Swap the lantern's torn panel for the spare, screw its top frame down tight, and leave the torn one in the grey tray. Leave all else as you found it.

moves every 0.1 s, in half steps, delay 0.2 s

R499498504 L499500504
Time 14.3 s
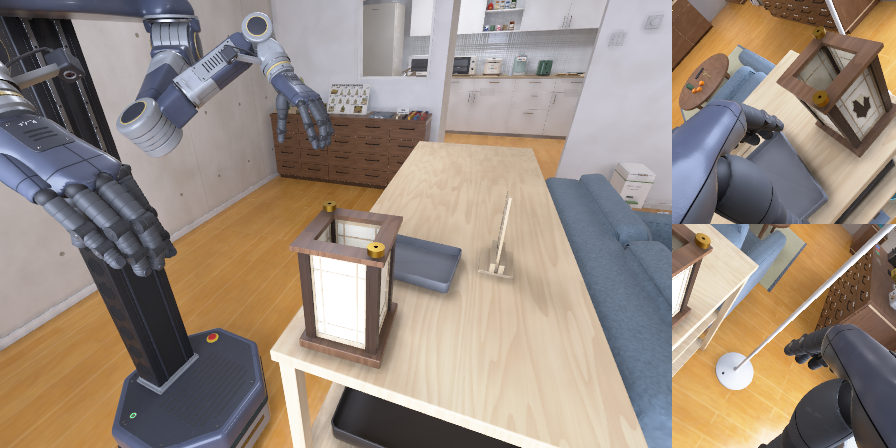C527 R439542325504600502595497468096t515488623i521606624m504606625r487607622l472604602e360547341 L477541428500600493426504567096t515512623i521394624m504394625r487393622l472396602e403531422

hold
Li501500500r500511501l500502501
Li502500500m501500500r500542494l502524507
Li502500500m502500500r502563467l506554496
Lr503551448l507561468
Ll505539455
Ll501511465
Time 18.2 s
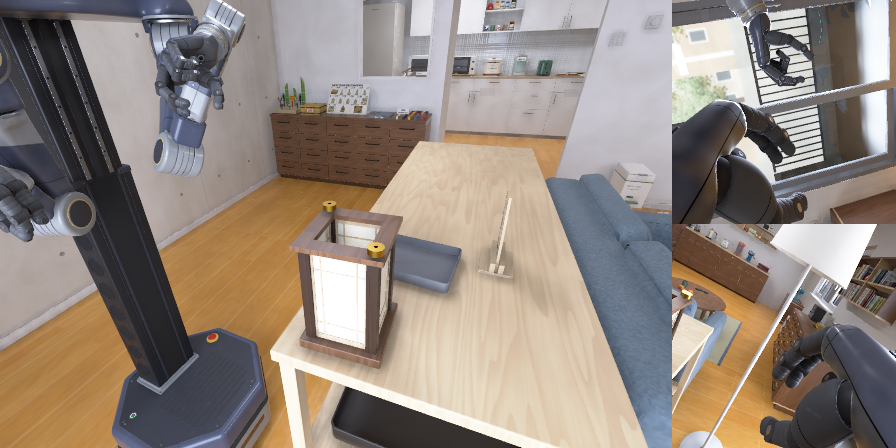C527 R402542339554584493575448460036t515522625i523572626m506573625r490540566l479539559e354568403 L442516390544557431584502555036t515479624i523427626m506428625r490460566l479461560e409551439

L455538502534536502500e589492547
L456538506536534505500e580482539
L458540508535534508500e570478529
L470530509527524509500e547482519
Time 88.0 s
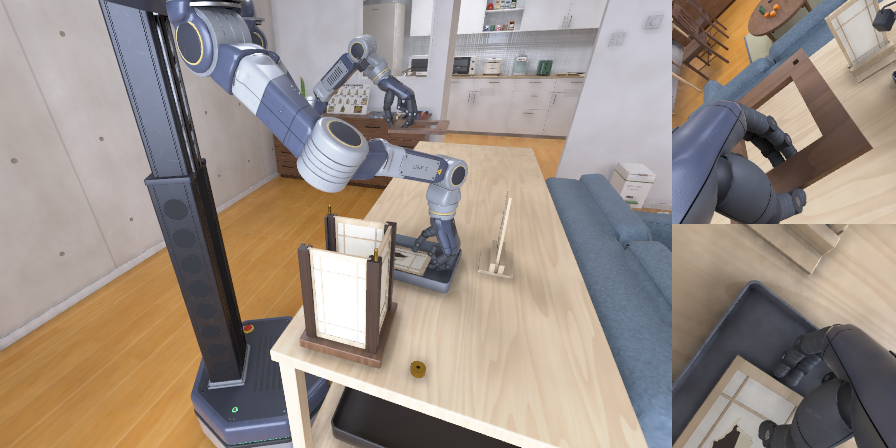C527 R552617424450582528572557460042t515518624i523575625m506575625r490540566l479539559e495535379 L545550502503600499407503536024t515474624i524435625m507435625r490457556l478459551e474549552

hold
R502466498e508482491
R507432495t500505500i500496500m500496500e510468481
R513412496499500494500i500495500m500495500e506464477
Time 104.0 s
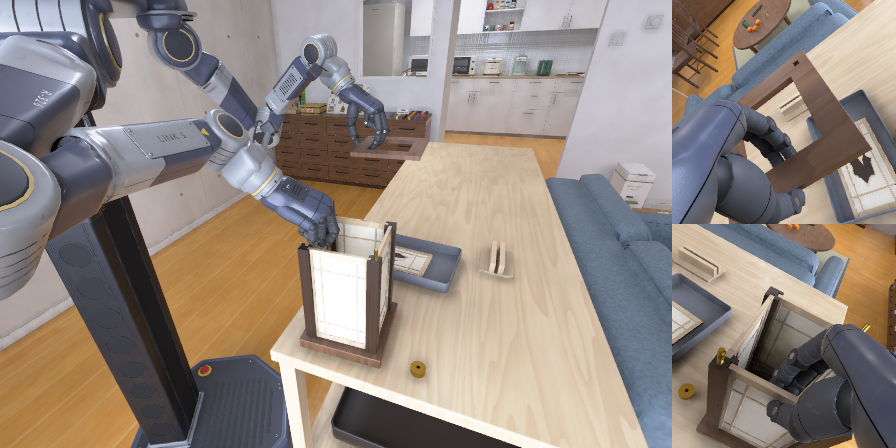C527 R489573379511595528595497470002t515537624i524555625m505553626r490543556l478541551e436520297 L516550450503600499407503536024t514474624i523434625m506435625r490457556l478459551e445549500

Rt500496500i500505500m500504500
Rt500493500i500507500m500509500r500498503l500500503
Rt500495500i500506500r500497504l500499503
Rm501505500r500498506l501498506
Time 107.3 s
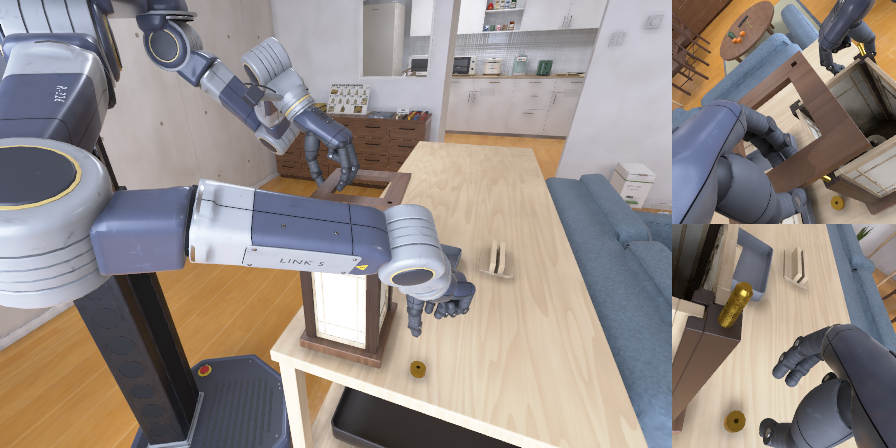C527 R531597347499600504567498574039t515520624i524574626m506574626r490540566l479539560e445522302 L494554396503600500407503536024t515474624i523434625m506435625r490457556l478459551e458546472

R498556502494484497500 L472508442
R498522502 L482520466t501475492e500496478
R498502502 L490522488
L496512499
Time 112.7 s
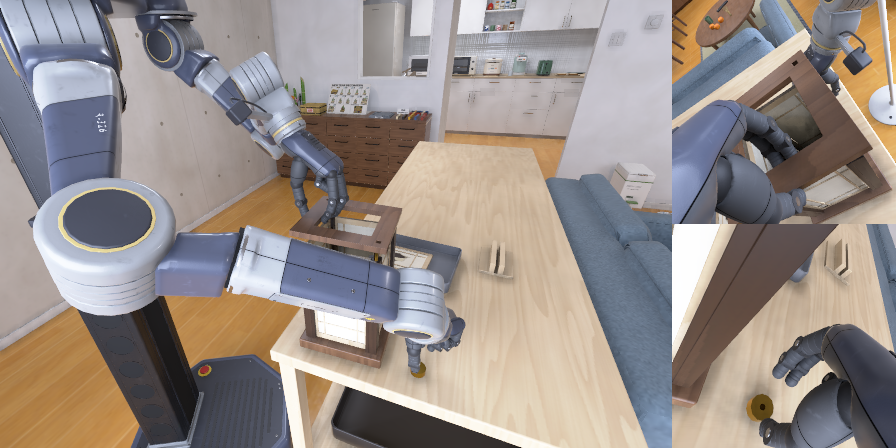C527 R531614348500600500556500583039t515520624i524574626m506574626r490540566l479539560e449533310 L488561380493600495406495534024t515474625i524435625m506435625r490457556l478459551e458546461

L496504501
L498504502
hold
hold
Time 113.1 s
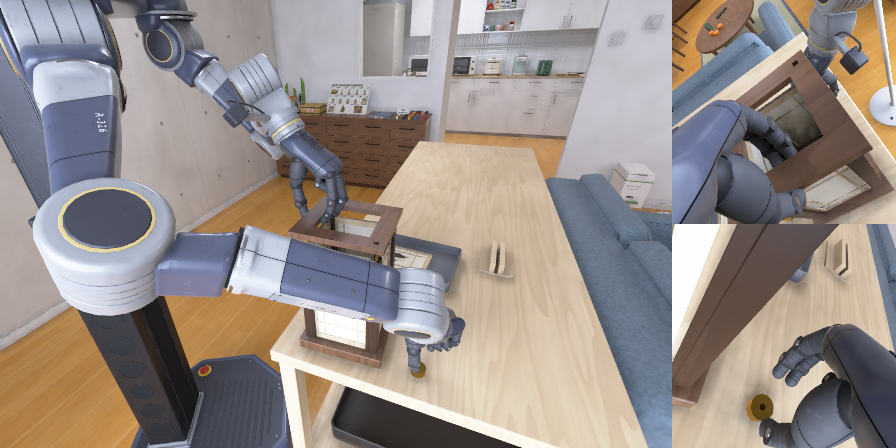C527 R531614348500600500556500583039t515520624i524574626m506574626r490540566l479539560e449533310 L488561380494600495407496536024t515474625i524435625m506435625r490457556l478459551e458546461

hold
L497490504
L497486504500500498500
L496490501501502494500
L496498501502502490500
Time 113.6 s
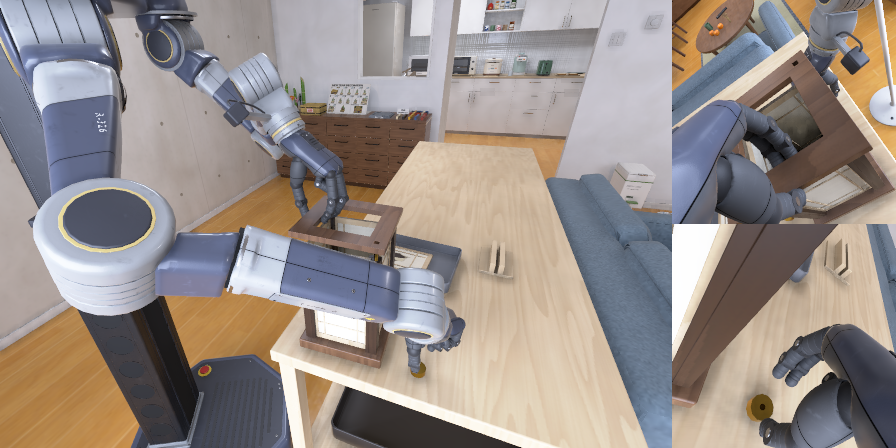C527 R531614348500600500556500583039t515520624i524574626m506574626r490540566l479539560e449533310 L488560380494600495407496536024t515474625i524435625m506435625r490457556l478459551e458546461

L496504501
L498506502
L500504502500500498500
hold
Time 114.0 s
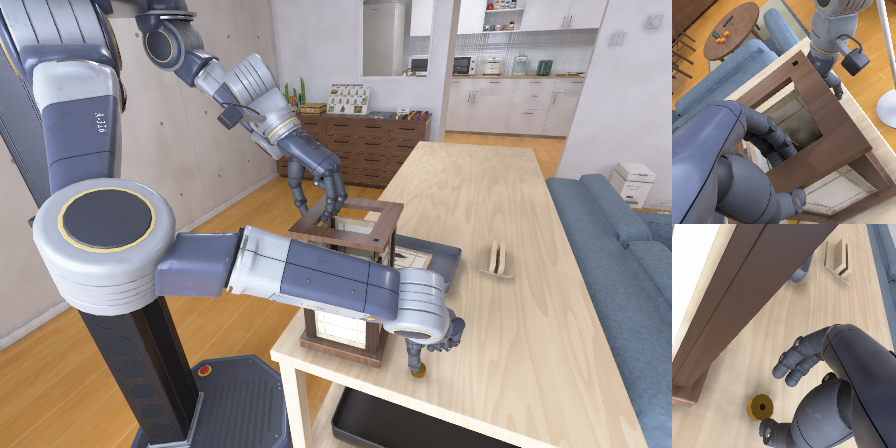C527 R531614347500600500556500583039t515520624i524574626m506574626r490540566l479539560e449533310 L488561380499600496407500536024t515474625i524435625m506435625r490457556l478459551e458546461

hold
hold
L496494501i499510497m499514494
L496492501500498502500
L496498501
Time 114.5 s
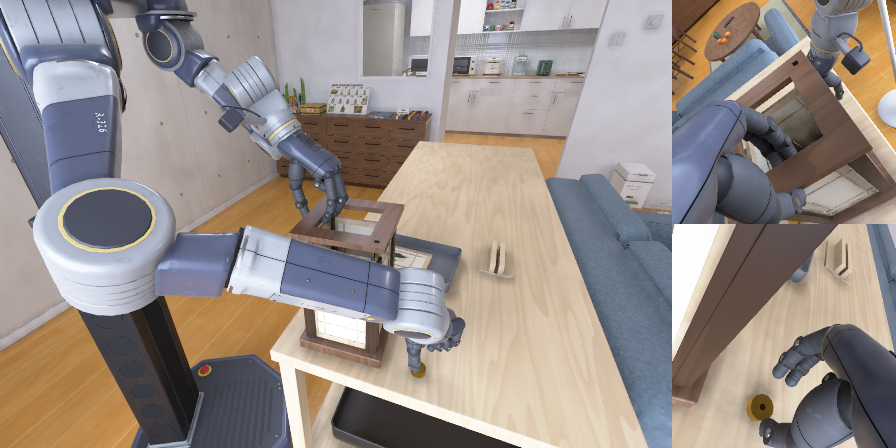C527 R531614347500600500556500583039t515520624i524574626m506574626r490540566l479539560e449533310 L488561380499600497407500536024t515474625i524435625m506435625r490457556l478459551e458546461

L498508502e501500506
L498512502e499502508
L497512504e497504506
hold
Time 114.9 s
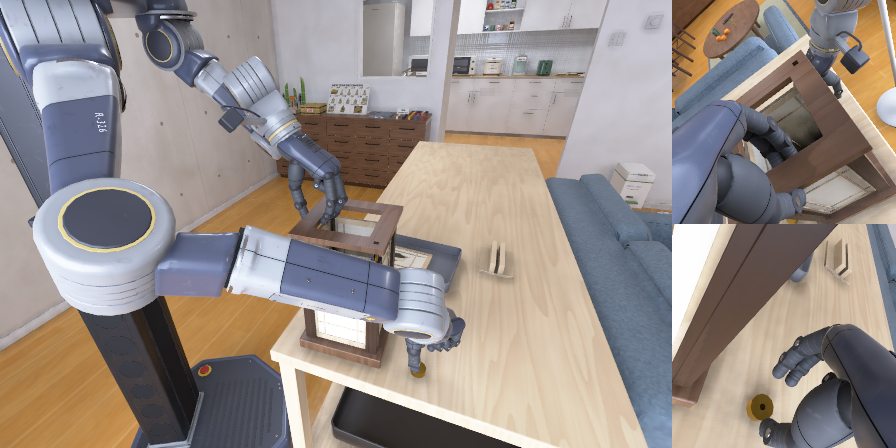C527 R531614347500600500556500583039t515520624i524574626m506574626r490540566l479539560e449533310 L488562380498600497407499536024t515474625i524435625m506435625r490457556l478459551e458546461

hold
hold
hold
L498506502498500498500
L498514502
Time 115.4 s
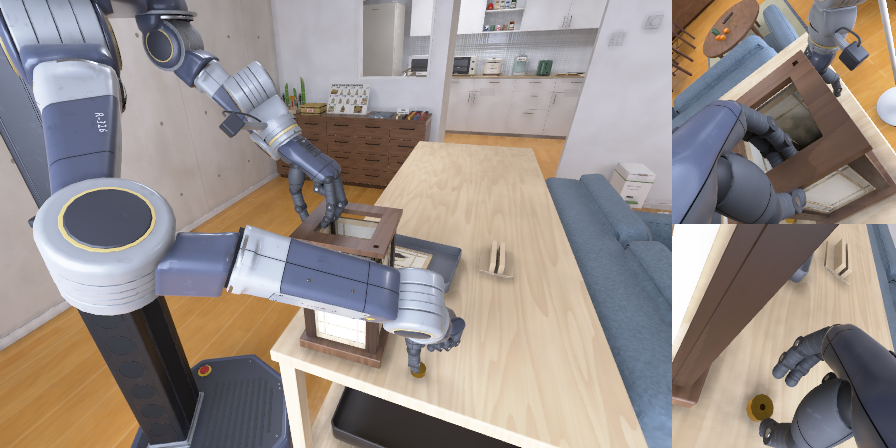C527 R531614348500600500556500583039t515520624i524574626m506574626r490540566l479539560e449533310 L488563380498600497407499536024t515474625i524435625m506435625r490457556l478459551e457546462

L498516502
L498514502500502498500
L498510502
hold
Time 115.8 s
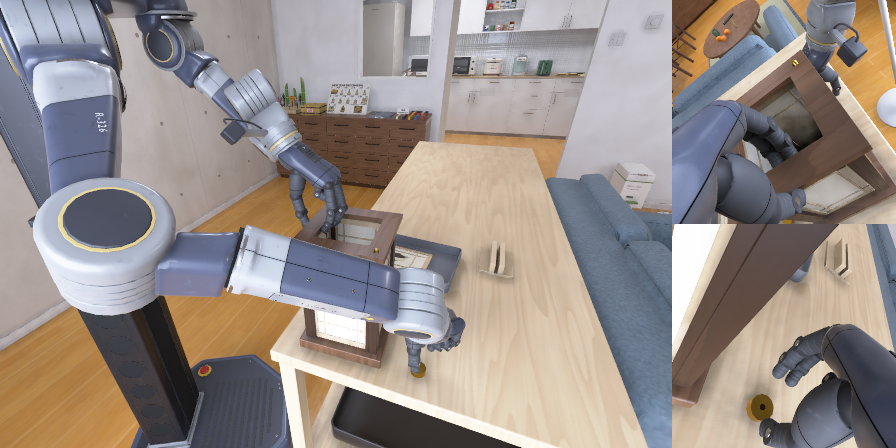C527 R531614348500600500556500583039t515520624i524574626m506574626r490540566l479539560e449533310 L488566380499600496407500536024t515474625i524435625m506435625r490457556l478459551e456548463

hold
Lt502480494i499507498m499510496
Lt500493499i500502500m500504499
Lt500501500i500499500m500499500
Lt500502500i500498500m500498500
Lt500503500i500497500m500497500
Lt500504500i500496500m500496500
Lt500509500i500490500m500490500r500502503l500501503
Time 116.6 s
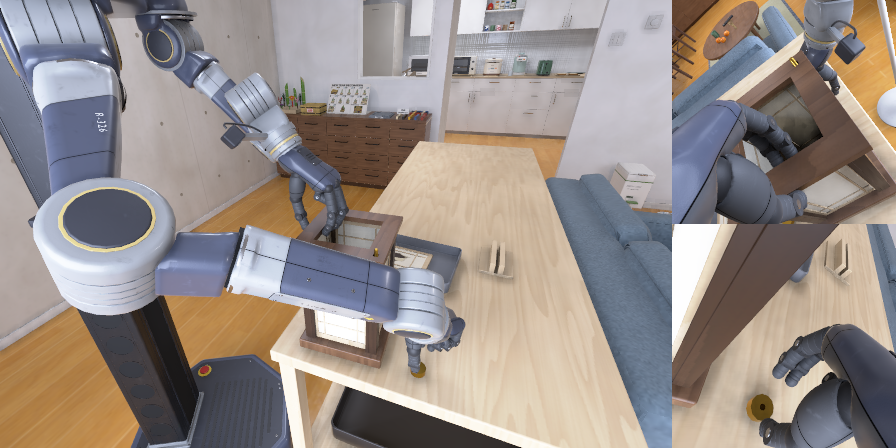C527 R531614348500600500556500583039t515520624i524574626m506574626r490540566l479539560e449533310 L488567380499600497407501536029t515477625i524433625m506433625r490457556l478459551e456548463

Lt500507500i500492500r500503504
Lr500501505l501502506
Lt501501500i500498500r500501503l501501503
hold
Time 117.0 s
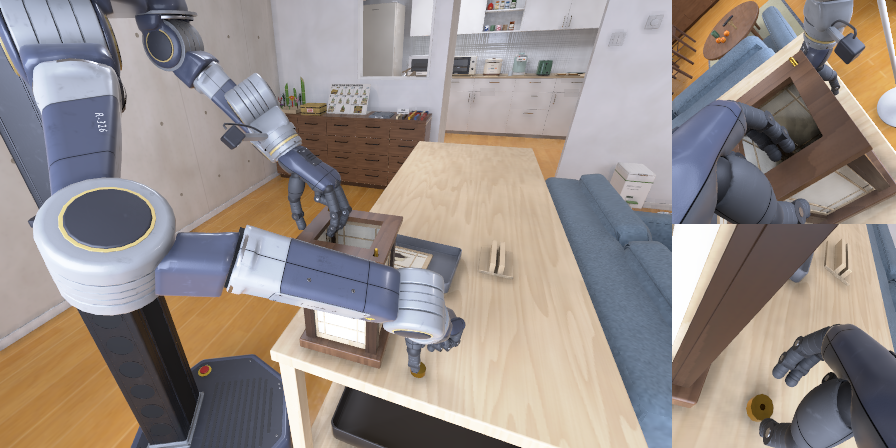C527 R531614348500600500556500583039t515520624i524574626m506574626r490540566l479539560e449533310 L488567380500600497407501536046t514484625i524423625m506423625r490459559l478460553e456548463

Lr500500502l500500502
Lr500500502
hold
Lr500500502l500500502
Lr500500502
hold
L498494502r500500501l501500501
L498474502
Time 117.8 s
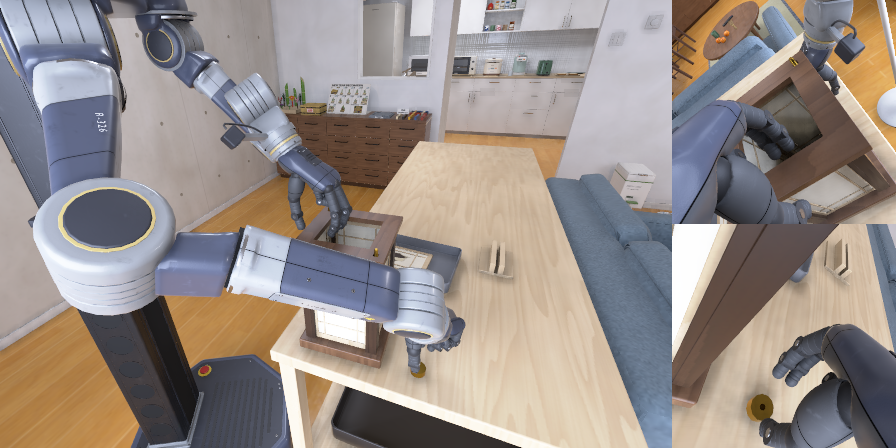C527 R531614348500600500556500583039t515520624i524574626m506574626r490540566l479539560e449533310 L488567380500600497407501536047t515485625i524422625m506422625r490460565l478461559e456548463

L499450504t500495500i500504500m500504500
L505442515500502500500t500493499i500503500m500503500l500500499
L517446532502504500500t500497500i500503500l500501500
L537468564502506500500t500493499i499504500m500503500l500500499e512492545
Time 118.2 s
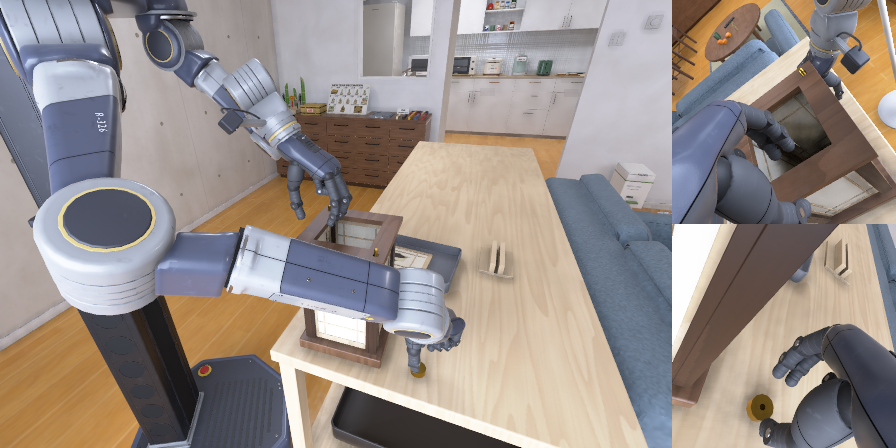C527 R531614347500600500556500583039t515520624i524574626m506574626r490540566l479539560e449533310 L488560380500600496407501537043t515483625i524424625m506424625r490460566l479461560e458546462

L555490589500510500500t501486497i499508499m500507498r500500497l500500498e497506573
L561512601500512500500t500501500i500499500m501500500r500500501l500499500e481518580
L556530596502510498500i500497500l500500501e469524571
L542562573502510498500e455532557
